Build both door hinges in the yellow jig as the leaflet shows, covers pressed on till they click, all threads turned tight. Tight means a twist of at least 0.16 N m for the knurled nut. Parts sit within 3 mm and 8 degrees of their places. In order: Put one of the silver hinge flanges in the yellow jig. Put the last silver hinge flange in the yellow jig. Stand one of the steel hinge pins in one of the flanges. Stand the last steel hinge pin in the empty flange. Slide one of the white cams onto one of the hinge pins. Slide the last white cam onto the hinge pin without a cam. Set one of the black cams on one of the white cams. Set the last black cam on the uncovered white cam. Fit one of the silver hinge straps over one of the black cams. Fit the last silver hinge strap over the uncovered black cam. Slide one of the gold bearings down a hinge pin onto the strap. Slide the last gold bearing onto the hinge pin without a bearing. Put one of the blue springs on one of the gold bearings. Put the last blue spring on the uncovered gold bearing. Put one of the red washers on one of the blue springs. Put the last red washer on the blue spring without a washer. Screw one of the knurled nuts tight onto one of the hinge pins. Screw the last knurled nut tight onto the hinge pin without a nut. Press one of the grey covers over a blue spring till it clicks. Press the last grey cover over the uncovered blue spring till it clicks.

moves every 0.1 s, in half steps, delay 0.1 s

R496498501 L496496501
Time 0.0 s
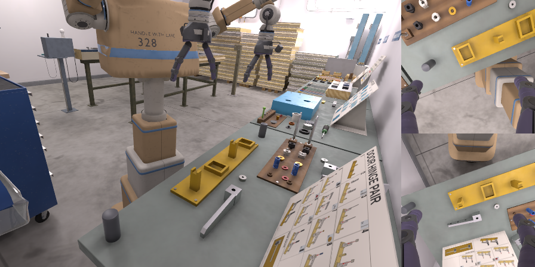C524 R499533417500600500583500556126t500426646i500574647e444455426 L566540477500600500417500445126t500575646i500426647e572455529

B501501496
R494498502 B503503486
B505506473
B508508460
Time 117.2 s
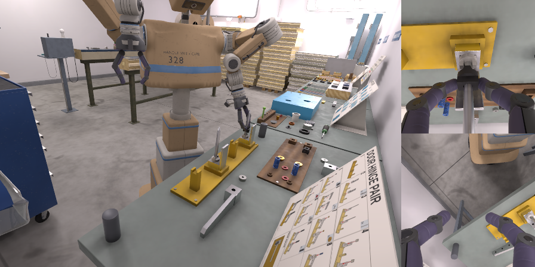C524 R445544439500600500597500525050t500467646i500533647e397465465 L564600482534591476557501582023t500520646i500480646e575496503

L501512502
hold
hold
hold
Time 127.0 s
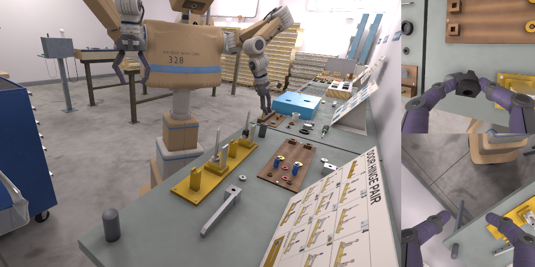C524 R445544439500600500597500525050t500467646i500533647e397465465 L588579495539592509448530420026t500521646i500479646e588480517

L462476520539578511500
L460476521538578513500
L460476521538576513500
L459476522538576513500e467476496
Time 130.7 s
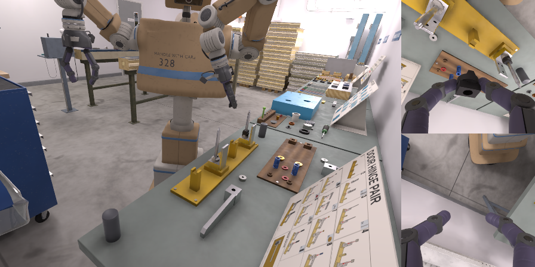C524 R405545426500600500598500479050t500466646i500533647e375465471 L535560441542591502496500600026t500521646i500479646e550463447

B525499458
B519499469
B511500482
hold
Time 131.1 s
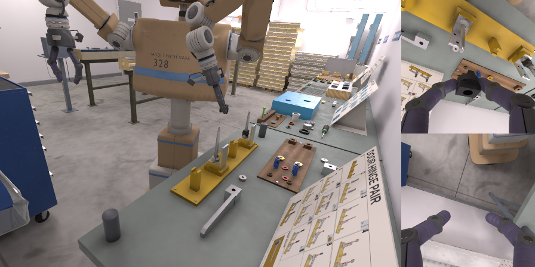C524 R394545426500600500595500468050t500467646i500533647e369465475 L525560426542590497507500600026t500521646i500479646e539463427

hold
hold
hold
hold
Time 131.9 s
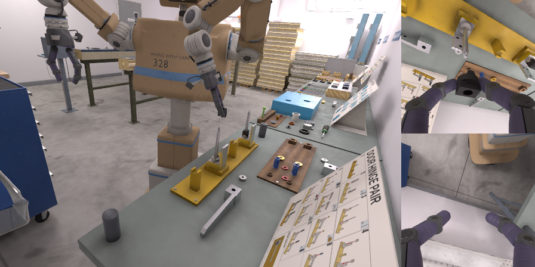C524 R394545427500600500595500468050t500467646i500533647e369465474 L525564426542590495511500599026t500521646i500479646e538464425

L497536499498512501500
L500532500498508501500
L501528502
L501524502
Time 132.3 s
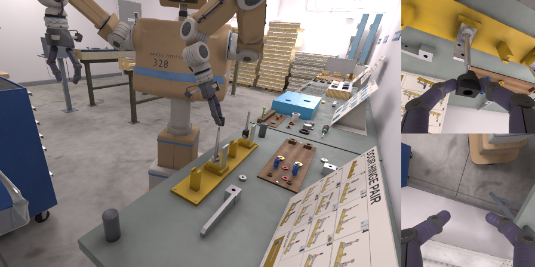C524 R394545427500600500595500468050t500467646i500533647e369465475 L524572425542590492519500598026t500521646i500479646e532470422

L503522501
L503522501
L503522501
L503524503
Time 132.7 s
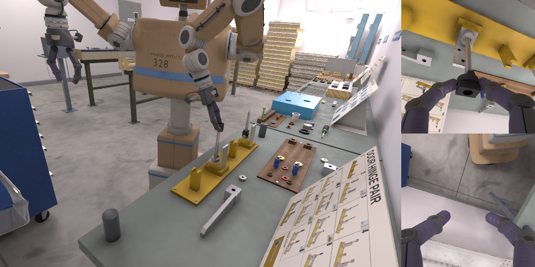C524 R394544427500600500595500468050t500467646i500533647e369465475 L524577425542590491519500598026t500521646i500479646e530474420

L503530503
L501536504
L501548502
L501558502
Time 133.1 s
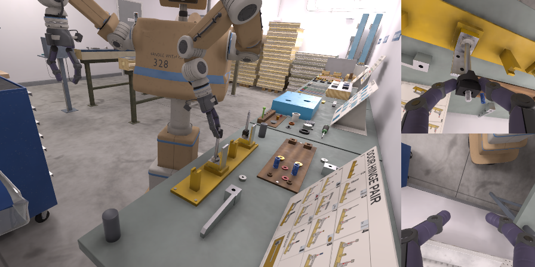C524 R394544427500600500595500468050t500467646i500533647e369465475 L524585425542590492519500598026t500521646i500479646e528480418

L503564501
L503566501
L503560501
L501548504
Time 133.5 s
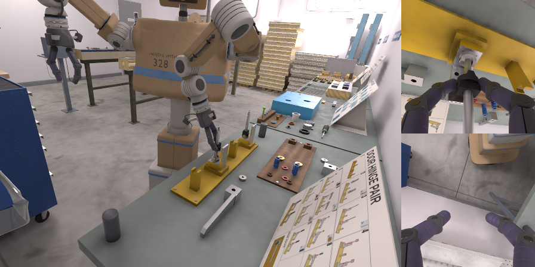C524 R394545427500600500595500468050t500467646i500533647e369465475 L524598425543590492519500598026t500521646i500479646e523492415

L503538503e501542489
L503526501e507536489
L503514501
hold
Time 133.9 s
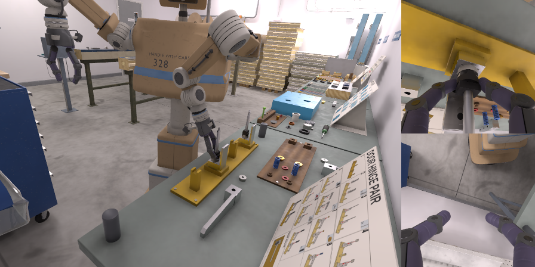C524 R394544427500600500595500468050t500467646i500533647e369465475 L524606425542590492519500598026t500521646i500479646e522501413

hold
L503498501
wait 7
Lt500490497i500516495
Lt500497499i500505499
Lt500501500i500499500
Lt500503500i500497500
Lt500505500i500495500
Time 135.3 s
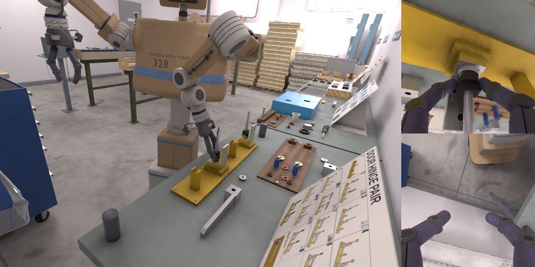C524 R394544427500600500595500468050t500467646i500533647e369465475 L524606425542590491519500598028t500522646i500478647e522501413

Lt500507500i500493500
Lt500505500i500495500
Li500498500
L501494502
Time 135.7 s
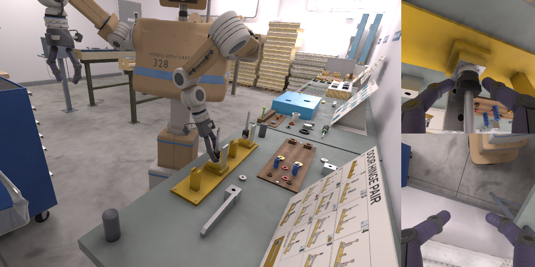C524 R394544427500600500595500468050t500467646i500533647e369465475 L524606425542590491519500598040t500529646i500472647e522501413

L495482504
L489468504
L487452504
L487442504500498500500
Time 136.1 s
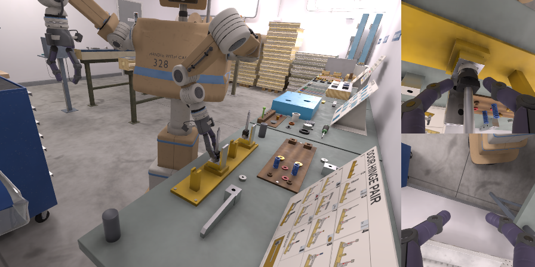C524 R394544427500600500595500468050t500467646i500533647e369465475 L522603425542590491519500598041t500529646i500472647e522499414

L486442502499494503500
L482456497497490505500
L472476492494484508500
L465496484493478511500
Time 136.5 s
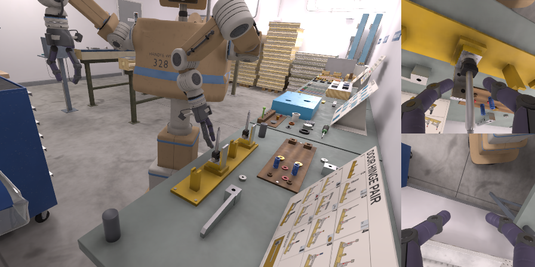C524 R394544427500600500595500468050t500467646i500533647e369465475 L519592425540591492516502599041t500529646i500472647e524490415

L476514470492472513500
L491528452489464518500
L510536438488454523500
L524538429488446527500
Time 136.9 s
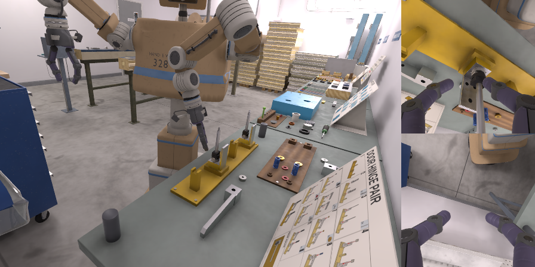C524 R394545427500600500595500468050t500466646i500533647e369465475 L513595419533594494495508600041t500529646i500472647e527492413

L533532420488438529500
L538522416490436528500
L544510413495436529500
L548502407496438527500
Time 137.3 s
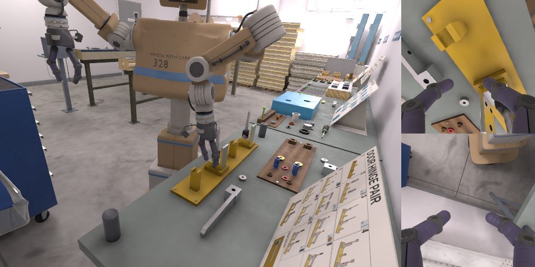C524 R394544426500600500595500468050t500467646i500533647e369465475 L518602402517599498452510587041t500529646i500472647e547497408

L551494404498448521500
L547492410499462517500
L539496425499480509500e525522500
L528506443
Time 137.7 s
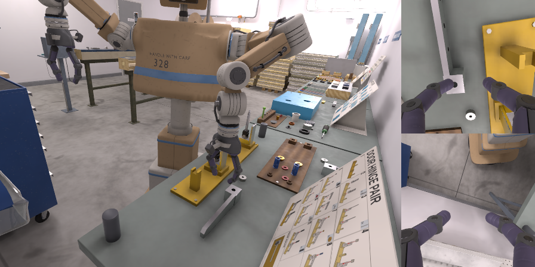C524 R394544427500600500595500468050t500467646i500533647e369465475 L529602380500600501421500561041t500529646i500472647e565501408

L516518465
L508522485
L503514497
hold
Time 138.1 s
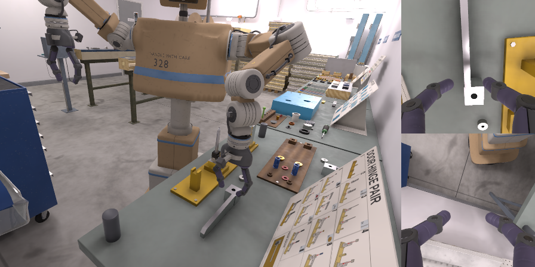C524 R394544426500600500595500468050t500467646i500533647e369465475 L532605374500600501420500561041t500529646i500472647e563505407

hold
hold
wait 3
L499496504
hold
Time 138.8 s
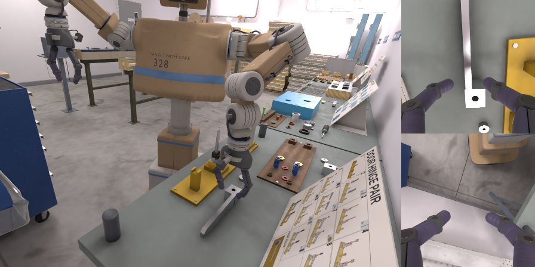C524 R394544427500600500595500468050t500467646i500533647e369465475 L532606373500600500421500561041t500529646i500472647e563505407

hold
L501498502t500499500i500501500
L501506502t500495500i500505500
L503516503
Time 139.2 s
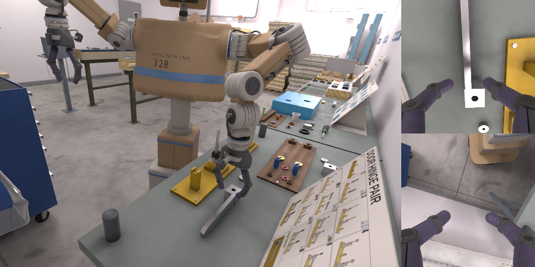C524 R394544427500600500595500468050t500467646i500533647e369465475 L531606373500600500421500561040t500529646i500472647e563505407

L503526503t500499500i500501500
L503528503t500496499i500507498
L503528503t500499500i500501500
L503526503t500495499i500506499
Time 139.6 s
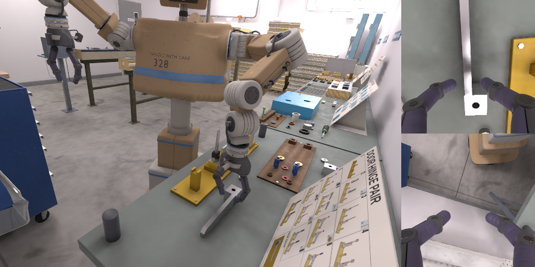C524 R394544426500600500595500468050t500467646i500533647e369465475 L532612374500600500421500561031t500524646i500477646e562509407

L503524503t500493498i500510497
L501518504t500500501i500499501
L501512502t500503501
L501508502
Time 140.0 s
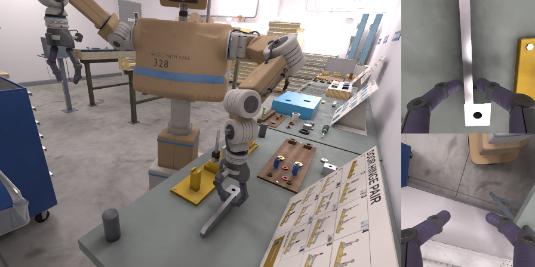C524 R394544427500600500595500468050t500467646i500533647e369465475 L532617374500600500421500561022t500520645i500482645e561512407

hold
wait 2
L501498504t500495500i500506500
hold
Lt500495500
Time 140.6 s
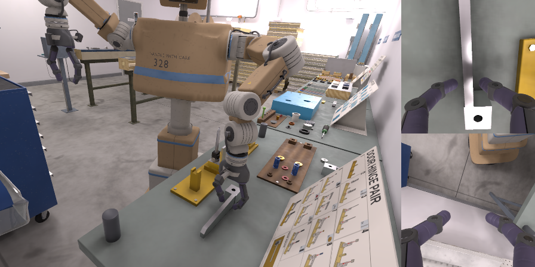C524 R394544427500600500595500468050t500467646i500533647e369465475 L532618374500600500421500561029t500523646i500478647e561513407

Lt500495500i500506500
Lt500495500i500506500
Lt500495500i500506500
Lt500495500i500506500
